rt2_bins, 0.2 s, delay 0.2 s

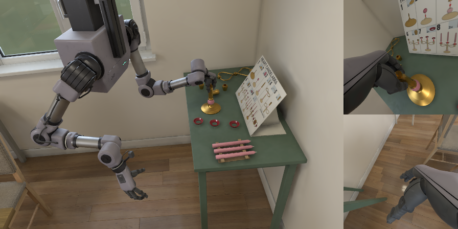R 242 -297 70, 36 55 -75, 26 -84 -48, 96, tips 15 -12 123, 26 105 124, 5 106 125, -16 106 122, -40 102 103. L 433 374 149, -1 1 -100, -37 -93 0, 22, tips 15 -28 125, 22 -65 126, 5 -65 125, -11 -40 66, -27 -38 59. Base. Camera 661 -943 1033, -28 73 -62, 96 27 -10

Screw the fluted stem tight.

0 128 128 128 128 128 128 0 128 128 128 128 128 128 128 128 128 128 128 128 128 128 128 128 128 128 127 129 81 240 128 122 127 128 131 128 128 127 128 128 128 126 128 128 126 128 128 128
